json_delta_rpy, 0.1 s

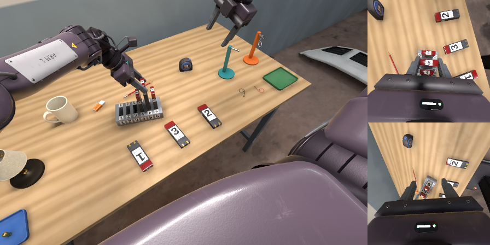R 546 -410 329, 31 22 -92, -92 -19 -35, 66. L 618 -146 171, -15 -48 -86, -96 28 1, 44. Camera 120 -39 629, 49 -28 -83, -50 -87 0

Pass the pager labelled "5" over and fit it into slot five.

{"left": {"position": {"x": -0.2, "y": -0.2, "z": -5.5}, "grip": 0.31}}
